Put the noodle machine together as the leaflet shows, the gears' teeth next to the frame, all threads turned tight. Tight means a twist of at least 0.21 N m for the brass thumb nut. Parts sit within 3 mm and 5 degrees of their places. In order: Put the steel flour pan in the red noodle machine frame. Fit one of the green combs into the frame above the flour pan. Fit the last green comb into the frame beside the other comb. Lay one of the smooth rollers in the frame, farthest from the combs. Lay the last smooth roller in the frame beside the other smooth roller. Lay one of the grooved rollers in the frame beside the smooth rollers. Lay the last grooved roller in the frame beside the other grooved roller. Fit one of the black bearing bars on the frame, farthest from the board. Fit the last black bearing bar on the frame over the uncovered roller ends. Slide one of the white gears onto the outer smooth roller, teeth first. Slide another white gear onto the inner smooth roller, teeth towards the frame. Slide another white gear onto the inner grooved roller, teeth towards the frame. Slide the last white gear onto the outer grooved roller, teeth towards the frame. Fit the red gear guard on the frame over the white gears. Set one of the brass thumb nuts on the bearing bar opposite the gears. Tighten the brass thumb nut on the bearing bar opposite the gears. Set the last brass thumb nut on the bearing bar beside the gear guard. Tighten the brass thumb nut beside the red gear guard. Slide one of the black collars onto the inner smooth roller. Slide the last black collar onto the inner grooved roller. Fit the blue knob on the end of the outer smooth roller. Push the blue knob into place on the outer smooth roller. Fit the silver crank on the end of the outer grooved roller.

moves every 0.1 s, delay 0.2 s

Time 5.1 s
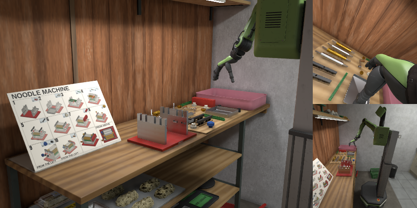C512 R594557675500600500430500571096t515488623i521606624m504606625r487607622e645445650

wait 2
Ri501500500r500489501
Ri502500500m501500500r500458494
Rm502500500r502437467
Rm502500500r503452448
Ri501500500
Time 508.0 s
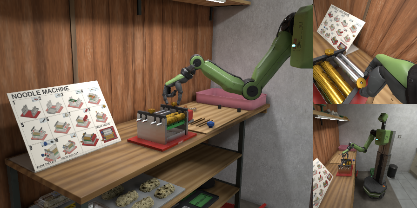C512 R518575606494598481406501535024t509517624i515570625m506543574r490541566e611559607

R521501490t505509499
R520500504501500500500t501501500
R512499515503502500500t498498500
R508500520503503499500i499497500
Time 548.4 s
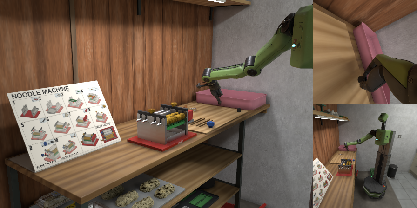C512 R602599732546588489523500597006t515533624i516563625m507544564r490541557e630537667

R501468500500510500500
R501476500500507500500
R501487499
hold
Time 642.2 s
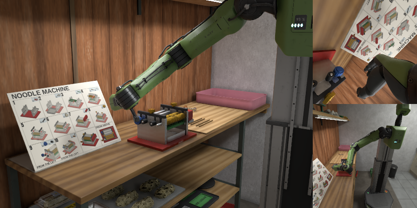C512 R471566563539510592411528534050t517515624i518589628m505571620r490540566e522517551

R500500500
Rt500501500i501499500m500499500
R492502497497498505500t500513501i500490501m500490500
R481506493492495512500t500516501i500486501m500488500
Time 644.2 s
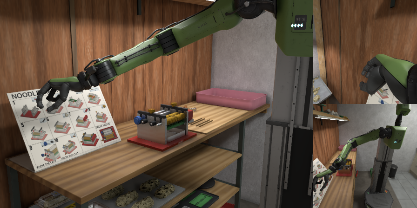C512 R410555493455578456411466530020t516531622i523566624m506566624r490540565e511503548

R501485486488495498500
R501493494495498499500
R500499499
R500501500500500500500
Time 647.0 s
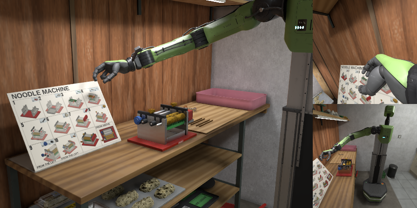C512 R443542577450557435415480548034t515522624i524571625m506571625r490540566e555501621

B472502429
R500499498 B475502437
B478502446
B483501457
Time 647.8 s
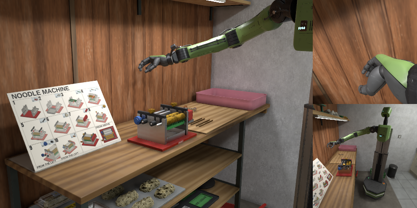C512 R485542660430556457437480575034t515522624i524571625m506571625r490540566e604501663

hold
hold
hold
B500500500
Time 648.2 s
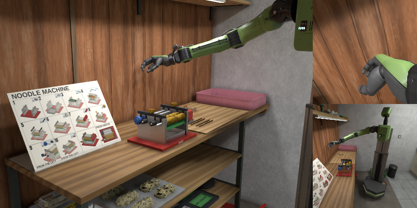C512 R486542662429557458438479576034t515522624i524571625m506571625r490540566e606501664

R500501500
R500506499e500506500
R500511499e500511500
R500516500e500517500
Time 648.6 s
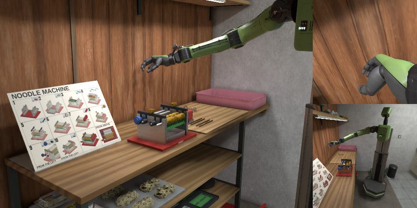C512 R486542662429556458438479576034t515522624i524571625m506571625r490540566e606502664

R500521501e500522499
R500526500e500527498
R499525500e500526498
R499523500e500525499
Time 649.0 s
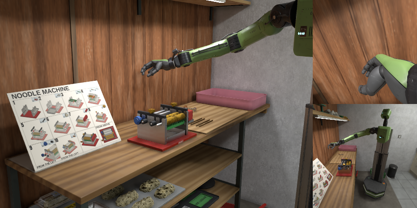C512 R486549662429557458438479576034t515522624i524571625m506571625r490540566e606508664

R500523500e500524499
R500522499e500522500
R500522499e500523500
R500522500e500523500
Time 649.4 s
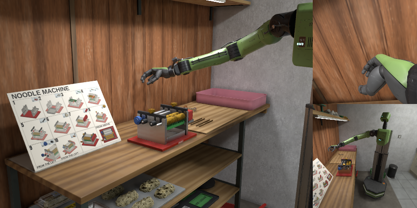C512 R486558662429556458438479576034t515522624i524571625m506571625r490540566e606519663

R500523500e500523500
R500522500e500523500
R500521500e500522500
R500521500e500521500
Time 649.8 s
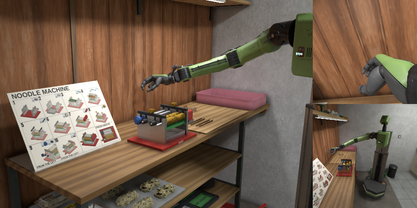C512 R486569662429556458438479576034t515522624i524571625m506571625r490540566e606529663

R500522500e500522500
R500522500e500523500
R500522500e500523500
R500522499e500523500
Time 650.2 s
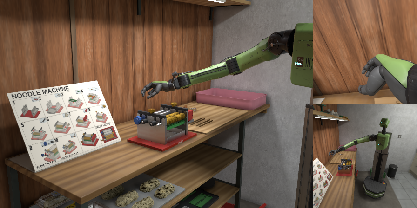C512 R486579662429556458438479576034t515522624i524571625m506571625r490540566e606538663

R500522499e500522500
R500519500e500519501
R500514500e500513502
R500507500e500507502
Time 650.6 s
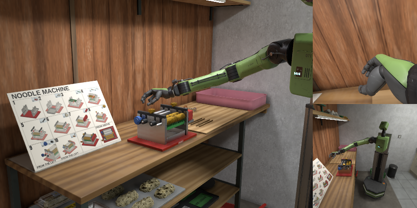C512 R486588662429556458438479576034t515522624i524571625m506571625r490540566e606548663

hold
hold
hold
hold
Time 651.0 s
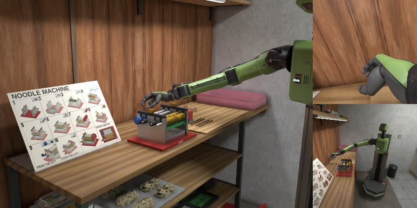C512 R486592662429557458438480576034t515522624i524571625m506571625r490540566e606551664

hold
R505507510503499498500
R512514523506497496500
R520519535508495493500
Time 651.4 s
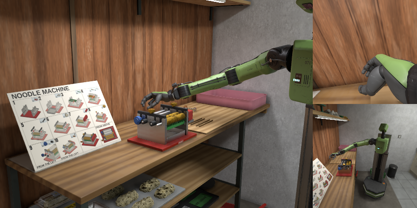C512 R486592662429557458438480576034t515522624i524571625m506571625r490540566e606551664

R526521543509494492500
R533520553512492490500
R540517559514491488500
R546509562515490486500
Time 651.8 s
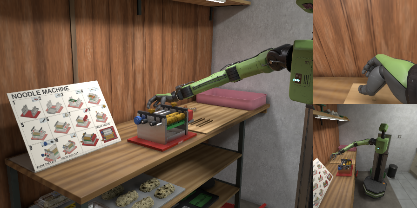C512 R494600676437567460432477569034t515522624i524571625m506571625r490540566e607547666

R550500561515488484500
R552489558515487483500
R551479553514486482500
R547471544513486482500
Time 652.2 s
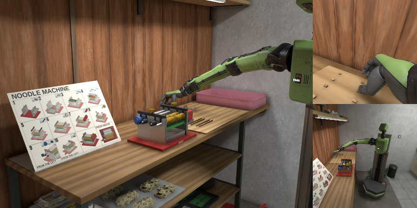C512 R516604705461587469416480551034t515522624i524571625m506571625r490540566e608538669

R541466533511487483500
R533466523509488485500
R526467515508489486500
R519472508506491488500
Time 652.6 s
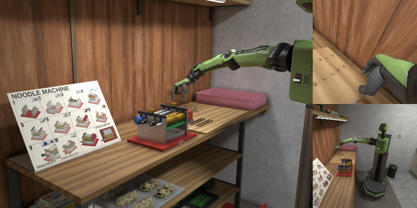C512 R536592723489597481405495531034t515522624i524571625m506571625r490540566e605530669

R514478504504493491500
R508488501502496495500
R503495500
R500499500500500499500
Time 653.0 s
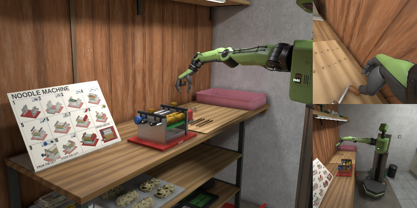C512 R544582727505599489402507519034t515522624i524571625m506571625r490540566e601526668

hold
hold
hold
hold
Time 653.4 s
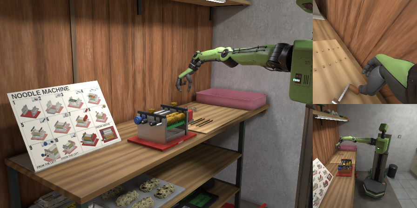C512 R544581727507599489402509519034t515522624i524571625m506571625r490540566e600526667

hold
R501513501501501500500
R503527502502501501500
R504536503503502501500
R504536503504502501500
R503531503505502500500
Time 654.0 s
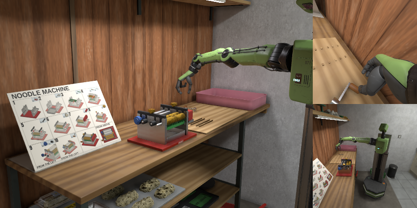C512 R545585727507599490402508520034t515522624i524571625m506571625r490540566e601527668

R502523502504502500500
R501513501
R501504500501501500500e502501501
hold
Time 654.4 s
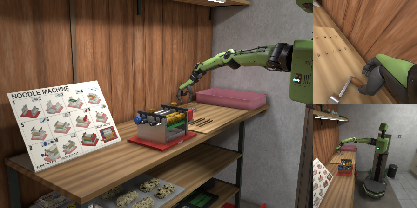C512 R546599728506600495403506523034t515522624i524571625m506571625r490540566e604529669

hold
hold
R500500500
hold
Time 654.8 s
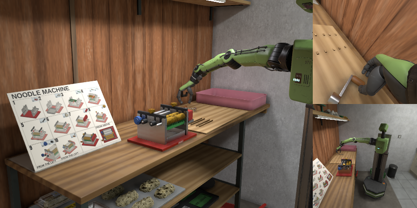C512 R546601728505600497403506524034t515522624i524571625m506571625r490540566e605529669

hold
hold
hold
R500509500501500502500
R501517499502500504500
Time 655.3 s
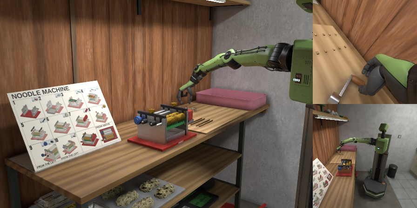C512 R546601729505600497403506524034t515522624i524571625m506571625r490540566e605529669

R501519499502500505500
R500515500502500504500
R500509500502500502500
R500503500501500501500
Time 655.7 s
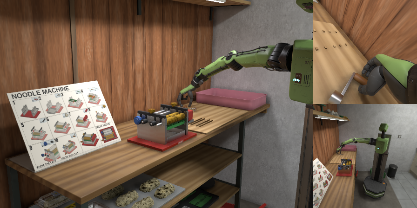C512 R546607728500600499403500524034t515522624i524571625m506571625r490540566e607531670

hold
Rt500504500i500496500m500496500
Rt500505500i500495500m500495500
Ri500495500m500495500
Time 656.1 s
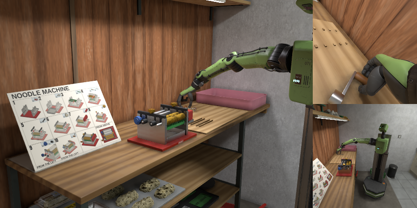C512 R546609729499600500403499524034t515522624i524571625m506571625r490540566e608533670

Rt500504500i500495500m500495500
Rt500503500i500495500m500495500
Rt500503500i500495500m500495500
Rt500499500i500495500m500494500
